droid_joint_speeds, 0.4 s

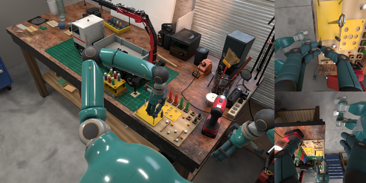R joints 123 100 -57 131 128 -84 -107, 361 -191 989, 4 33 -94, -99 12 0, 110, tips 0 -64 146, 12 63 147, -12 63 147. L joints 149 73 -96 124 -62 83 64, 398 141 931, -2 2 -100, 97 -23 -2, 1, tips 0 9 145, 12 -13 148, -12 -5 146. Torso joints 332. Base. Camera -227 -184 1735, 60 41 -69, 57 -82 0

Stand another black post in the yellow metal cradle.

[0.00, 0.00, 0.00, 0.00, 0.00, 0.00, 0.00, 0.13, 0.000, 0.000, 0.000, 0.000, 0.000, 0.000, 0.000, 0.000, 0.000, 0.00, -0.13, -0.03, -0.06, 0.00, 0.07, 0.05, 1.00, 0.000, 0.003, -0.001, 0.000, 0.002, -0.002, 0.000, 0.000, 0.000, 0.000, 0.000, 0.000, 0.000]
